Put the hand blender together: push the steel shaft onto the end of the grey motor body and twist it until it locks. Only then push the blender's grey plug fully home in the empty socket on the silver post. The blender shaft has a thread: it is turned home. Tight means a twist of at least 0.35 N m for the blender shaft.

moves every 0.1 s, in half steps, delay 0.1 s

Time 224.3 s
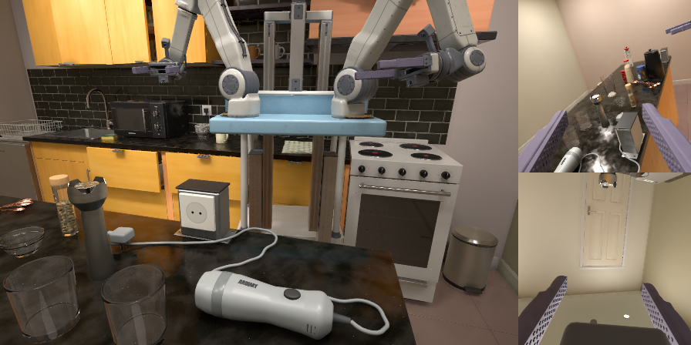C517 R420489460502507400600498502080e452422507 L555491417402507480482520596080e594423458

hold
R500502493502498503500 L495504496
R502508483504492507500 L490510490501500497500
R505516465510486513500 L481520479500502493500
R507524448516478519500 L470530469498504489500
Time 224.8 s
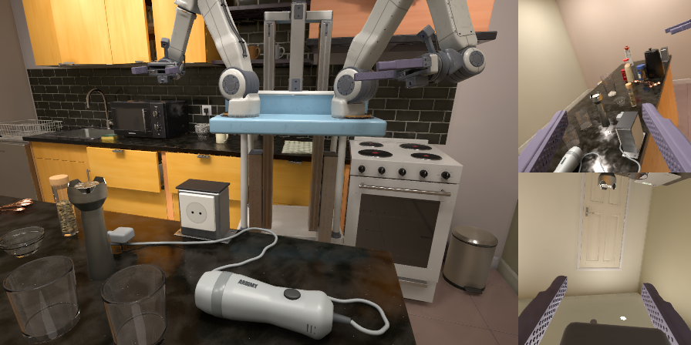C517 R421490459505509400600501505080e452422506 L554492416402508480482520596080e594423457

R507530436520474526500 L461540458498504485500
R505532430521472527500 L455548450497504483500
R507534429521472527500 L450552446498504480500
R507534429521472527500 L449554444498506480500
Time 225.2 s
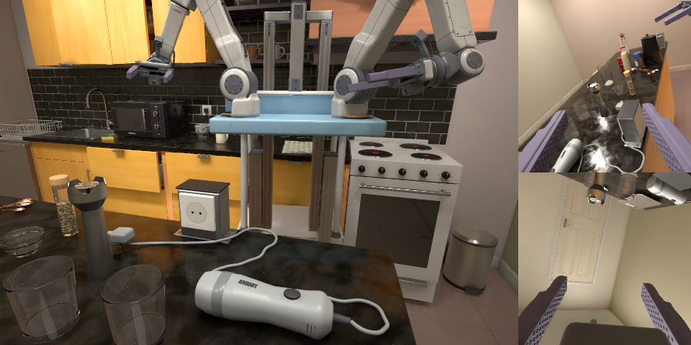C517 R422495448518521404597513521080e451421500 L547499408403516483486523596080e591425452

R507534429522470529500 L449552444498506480500
R505532430522470529500 L450552446498504480500
R506532431522470529500 L450552446498504480500
R505534432521472527500 L450554446499504482500
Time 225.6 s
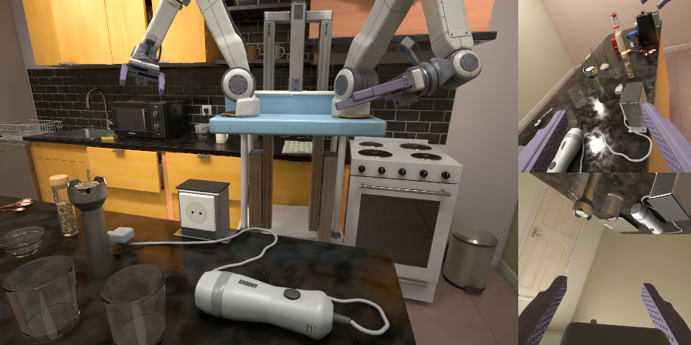C517 R423501435530537412588525541080e451421493 L539508399405527486493525597080e587428444

R505534432521472527500 L449554444499504482500
R502534432521472527500 L449552444499504482500
R502534432520470530500 L449552444498504480500
R502534432520470530500 L452552445498504480500
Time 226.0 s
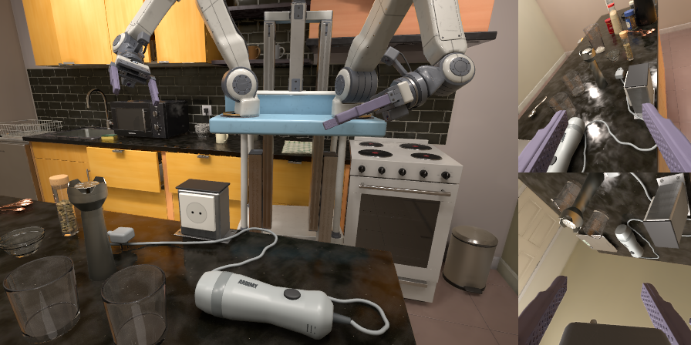C517 R424507423537553424574533559080e451421486 L530518389408537489499526596080e582432436

R502534432521472527500 L452552445498504480500
R502532432521472527500 L452552445498506480500
R500532433521472527500 L451552443496506481500
R500532433522470529500 L449552444496504481500
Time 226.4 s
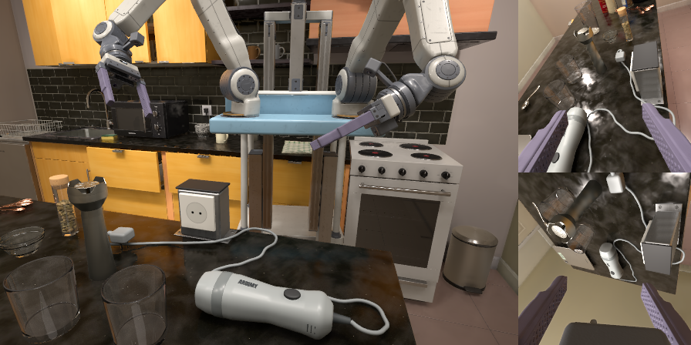C517 R424513411539568438556535575080e450423478 L521527379413548491505527596080e575436429

R500532433522470529500 L452552445496504481500
R500532433519470528500 L452552445499504482500
R499532434519472528500 L452552445499504482500
R498532432519472528500 L451552443498504480500
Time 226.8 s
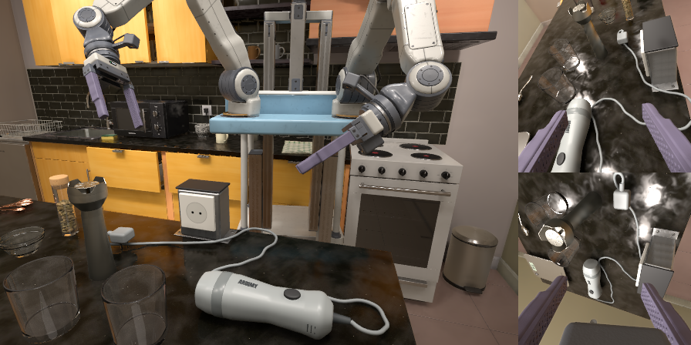C517 R424519399536582455535533588080e449426469 L512536370418557493511527596080e569443422

R498530432522472529500 L452552445498506480500
R498530432522470529500 L451552443498506480500
R496530433521470527500 L452552445499504482500
R496530433519470528500 L452552445496504481500
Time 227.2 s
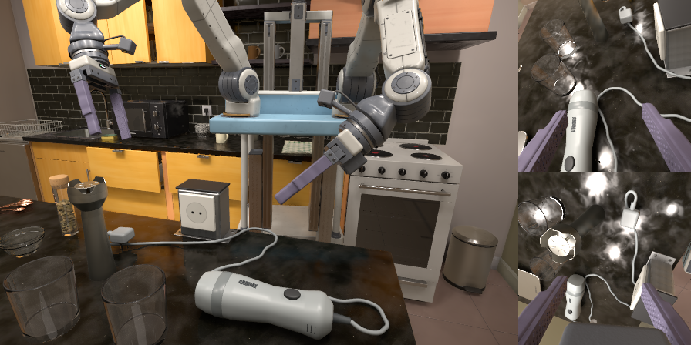C517 R423524388527592472513525596080e448431457 L504545360425566496518526595080e561452416

R496530433519472528500 L452552445496504481500
R496530433520472530500 L451552443496504481500
R496528433522472529500 L453548447497504483500
R496528433521472527500 L456546449497504483500
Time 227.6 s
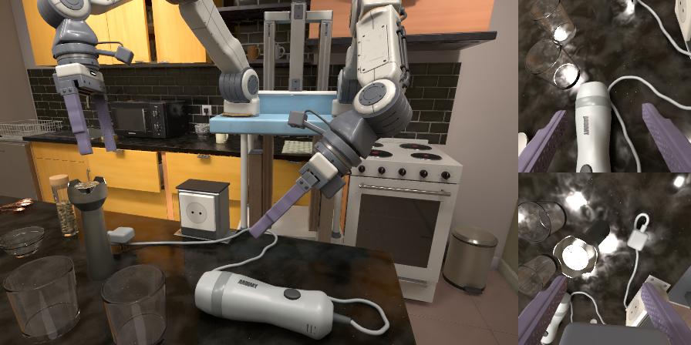C517 R423529376515598487493514599080e449439444 L495555350433574497524526594080e554463411

R495524440519474524500 L464538458499504487500
R496520454514480520500 L475528468498502489500
R496512470508488514500 L483516480
R499506487504494507500 L492508491
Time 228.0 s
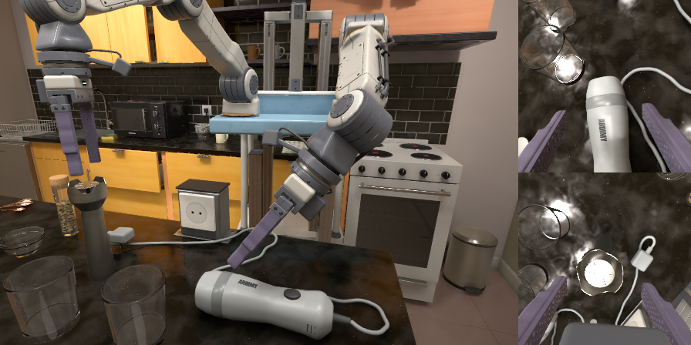C517 R422533366502600499477501597080e451451432 L489561343439579498528524593080e548476407

R500502496 L498504497499500498500
hold
hold
L500498500
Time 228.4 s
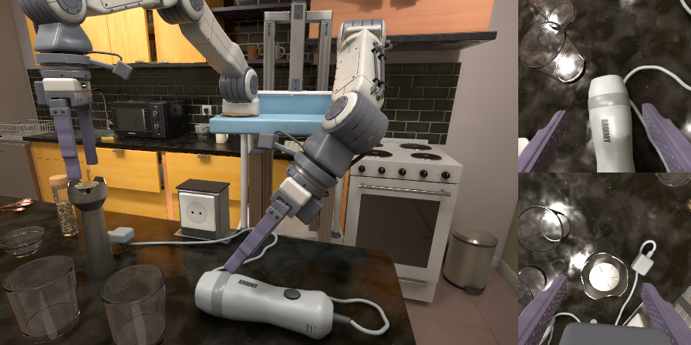C517 R422534365500600500476500597080e451453430 L489562342440580497528524593080e547479407

R500502500 L498502501
R500510500 L493512500
R500522500 L486528499
R500536500 L477548500500498500500
R499548498 L470560501
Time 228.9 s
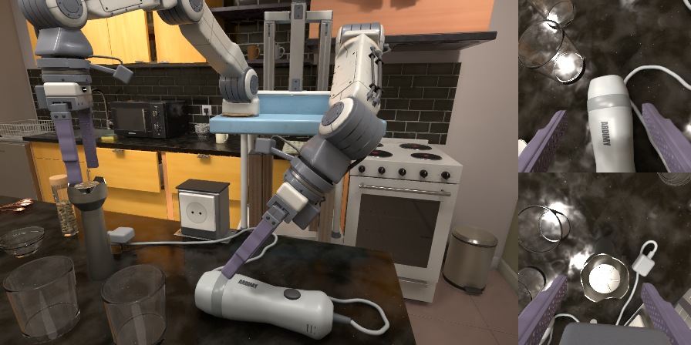C517 R422536365500600500476500597080e451454430 L487564342440580497528524593080e547481407

R498552501 L469564499
R500552500 L473560497
R500542500 L477552500
R500534500 L481542499
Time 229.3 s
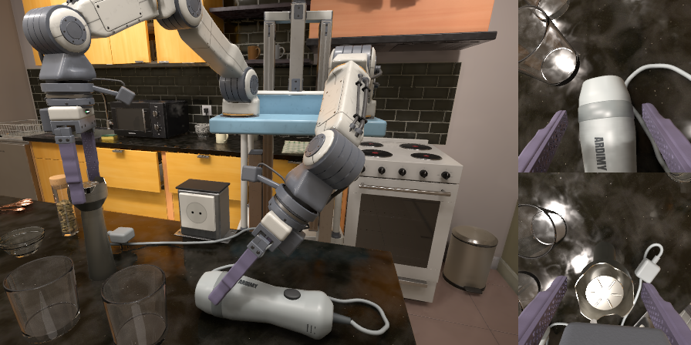C517 R422545365500600500476500597080e450457428 L482575342440580497527524593080e544491406

L488526500
hold
R500502500
R500502500500500500460 L499498498500500500460
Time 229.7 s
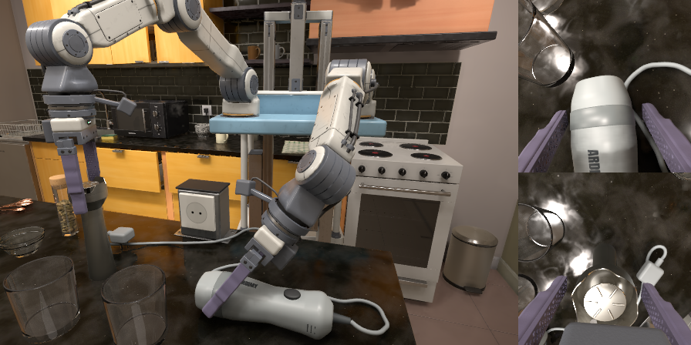C517 R422548365500600500476500597080e450458427 L480580342440580497527524593080e542497406

R500500500500500500460 L500500500500500500460
R500500500500500500460 L500500500500500500460
R501498502500500500490 L500500500500500500490
R500498500500500500490 L500500500500500500490
R500498500500500500490 L500500500500500500490
hold
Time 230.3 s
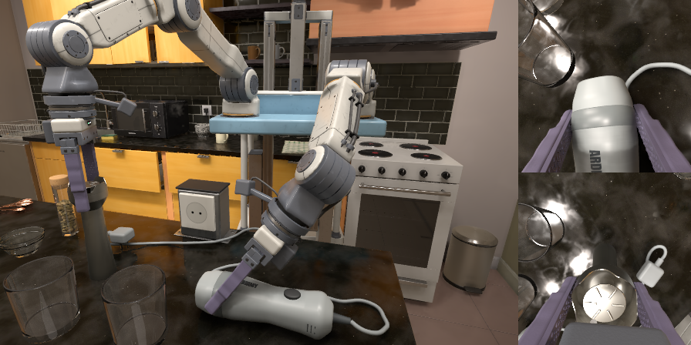C517 R422548365500600500476500597060e450458427 L480580342440580497527524593061e542498406

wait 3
R500480500 L500498500501500502500
R502462499499498498500 L502496499500500504500
R509442495494494490500 L502492499501500506500
R516434491489490481500 L502486499503500510500
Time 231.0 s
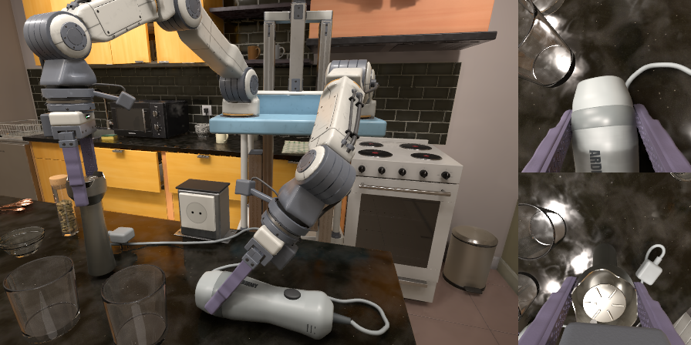C517 R422545365501600500475500597060e450457428 L480579342439579497527524593061e542498406

R521444488484488472500 L503482498504500511500
R524462486481486467500 L503480498504500514500
R528476484477484465500 L504478500504500514500
R528480484477484465500 L506476499505500516500
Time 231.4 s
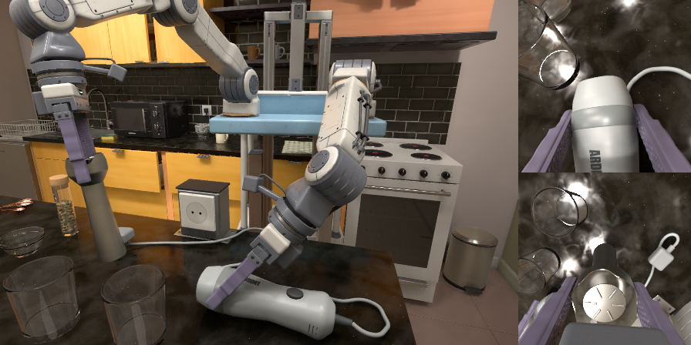C517 R426536363518598491469514594060e448454431 L481577342434575499526524594061e544498406

R528484484477484465500 L506474499505500516500
R528486484479484464500 L508474498505500516500
R528492484479482464500 L508474498506500518500
R527496487479482464500 L510472497506498518500
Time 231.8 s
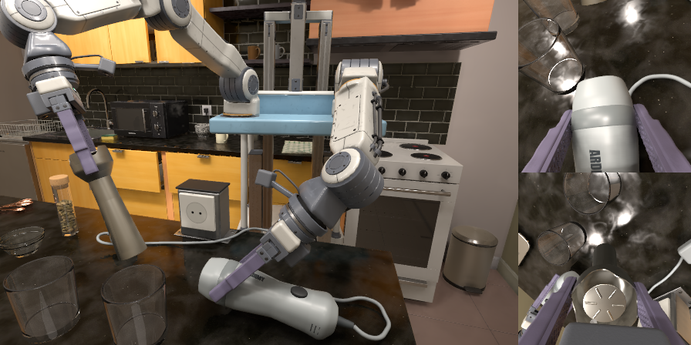C517 R430534360539590481465533588060e443456432 L482573342427569501524524594061e547497405

R527500487477484465500 L510472497503498517500
R527506487477484465500 L510472497503500517500
R527512487477484465500 L510472497505500516500
R526516485477484465500 L510476497505500516500
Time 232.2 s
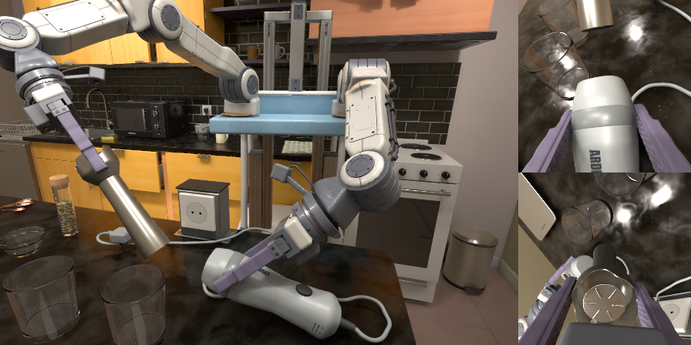C517 R435534357560576475466552578060e438463431 L483569341421561502521524595061e550497404

R525520488479484464500 L509478499505500516500
R525522488479484464500 L509480499504500514500
R523524489480484465500 L508484498504500511500
R523522489480484465500 L506488499503500510500
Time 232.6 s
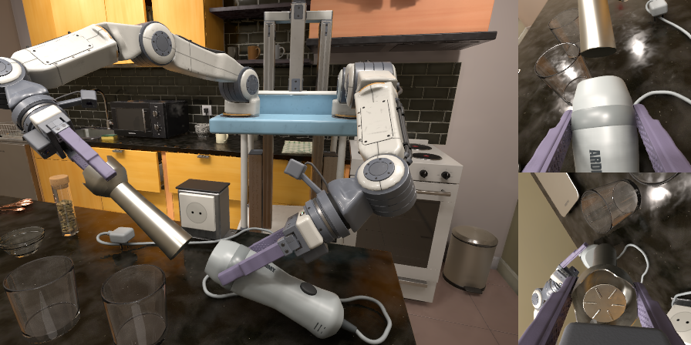C517 R440538355577558473472568568060e433477429 L485565341416554504519523595061e553499403

R520518491483488471500 L506490499502500508500
R516514495487490478500 L504492500502498508500
R509508499
hold
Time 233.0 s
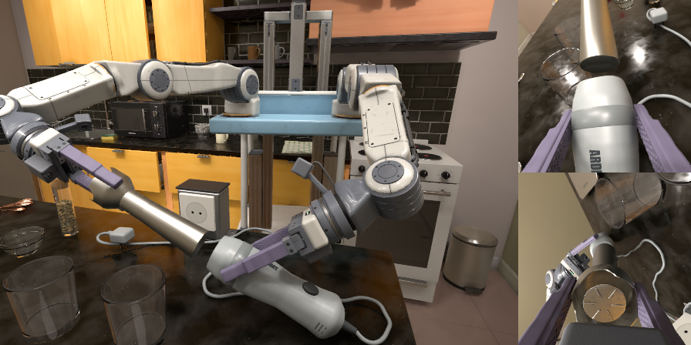C517 R443541353587543475479578559060e430496427 L485564341414550504518522596061e554500403

L502498499501500502500
R500498500499500498500
hold
hold
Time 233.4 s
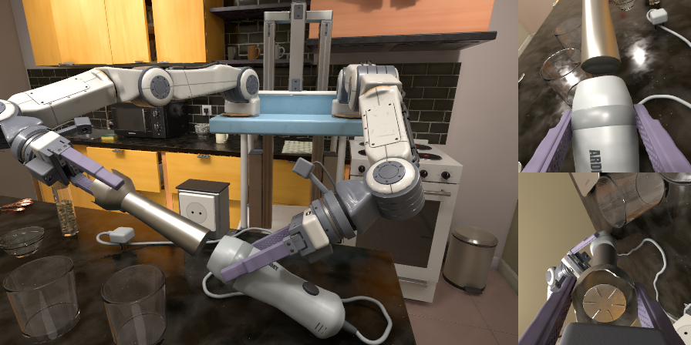C517 R443541353588541475479579558060e430500427 L485564340414550505518522596061e554501403

hold
hold
R515508498499500498500
R528514496
R533516493
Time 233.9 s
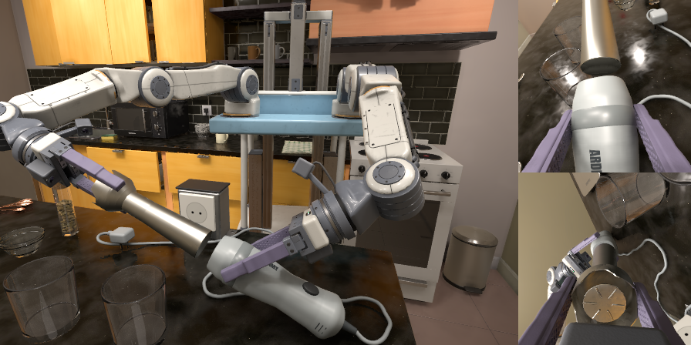C517 R444542353588541475480579558060e430500427 L485564341414550505518522596061e554501403

R528512493
hold
R509502499503502498500
R504500500519510493500
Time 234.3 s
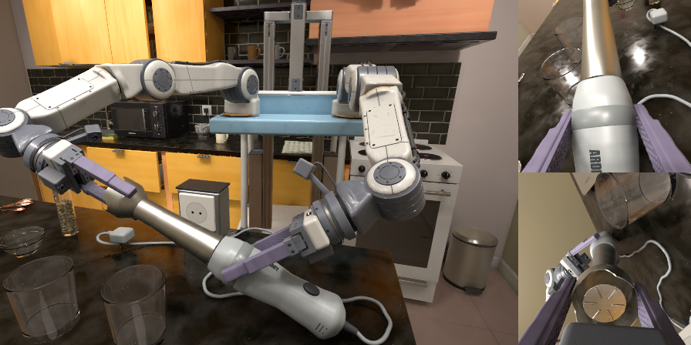C517 R448544352588540475480579558060e432496426 L486564340414550505518522596062e555501403

R504500500541520488500
R503500498559528482500
R503500498569532479500
R503502498573534478500
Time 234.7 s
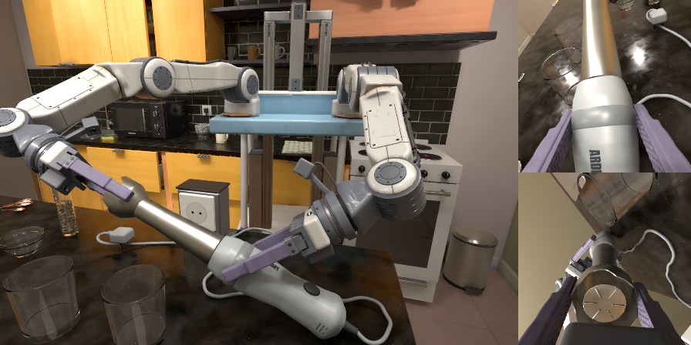C517 R448544352588540474493564577060e432495426 L486564341414550505518522596061e555501403

R503500498573534478500
R503502498565530481500
R503502498554526485500
R503502498535518489500
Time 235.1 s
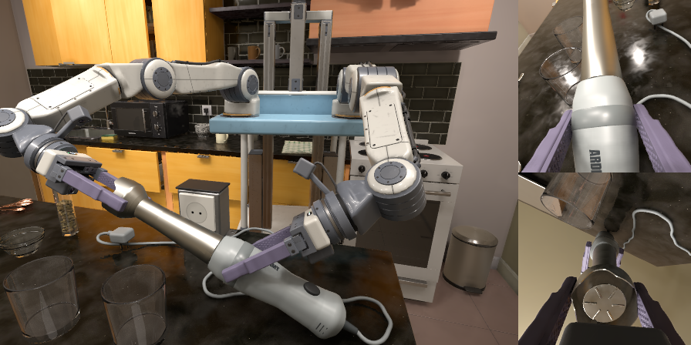C517 R448544352588540475514528595060e432496426 L486564341414550505518522596061e555501403

hold
hold
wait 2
R500498500503502498500
R496498500500502500500
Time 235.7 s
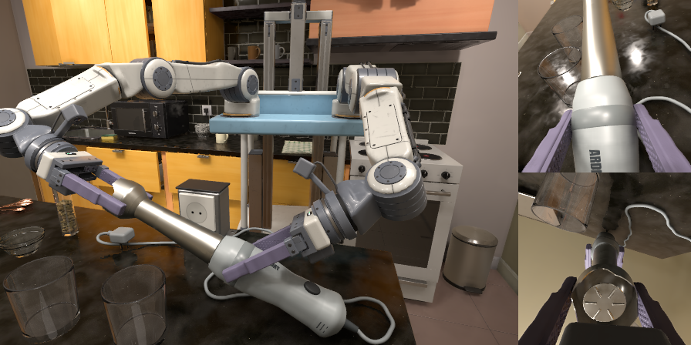C517 R448544352588540475519519596060e432495426 L486564341414551506519520596061e555502403

R494496501497500499500
R492496502497500499500
R492496502
L502498499
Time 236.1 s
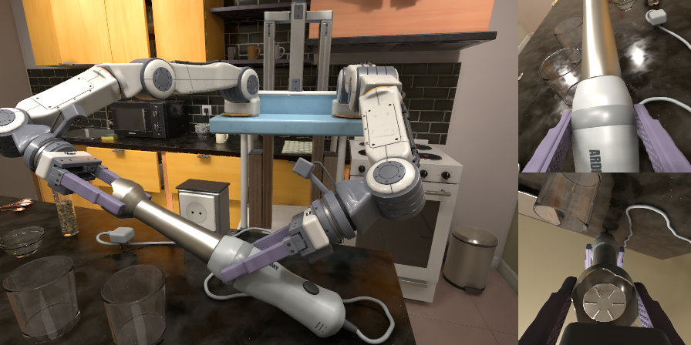C517 R448544352588540474519520596060e432496426 L485564341414550505518521596061e554501403

R495496503500500500500
hold
hold
hold
R497498502500500500520
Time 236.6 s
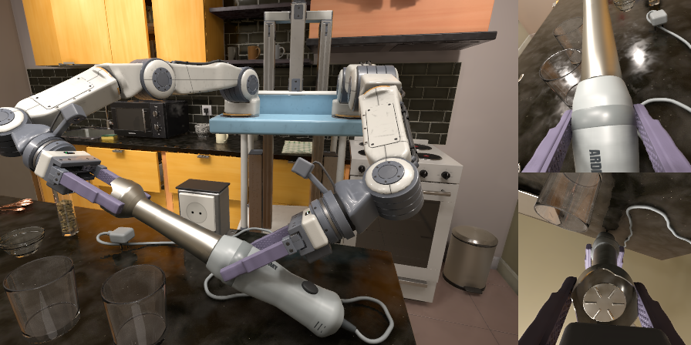C517 R448544352588540474518521596060e432496426 L485563341414550505518522596061e554501403

hold
hold
hold
R495494503502500503500
